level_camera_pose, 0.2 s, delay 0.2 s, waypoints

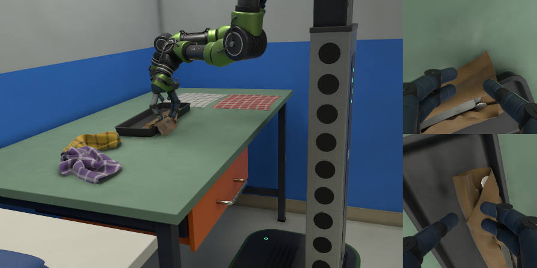R -173 322 1694, 21 97 -11, 84 -24 -49, 26, tips 0 -22 145, 12 21 147, -12 21 147. L -147 334 1405, 4 100 -2, -77 2 -64, 32, tips 0 25 145, 12 -24 147, -12 -24 147. Base. Camera 1204, -1 28 96, 100 5 0
R457581674521597489584476451026t500500500i500500500m500500500 L463583601504600498423502436032t500500500i500500500m500500500 B500500500

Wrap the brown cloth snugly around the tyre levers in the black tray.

R458580677515599493585484451027 L463587601501600499443500418032i500499500m500500499
